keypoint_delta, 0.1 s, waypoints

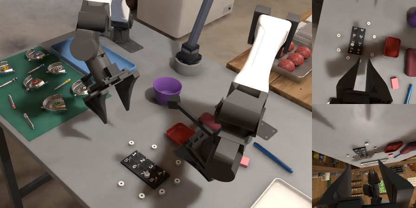R -54 620 700, 53 69 -49, 68 0 73, 75. L 109 608 573, -33 89 31, 67 0 74, 22. Camera 715, 6 64 77, 100 -9 0

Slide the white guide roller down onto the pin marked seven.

done
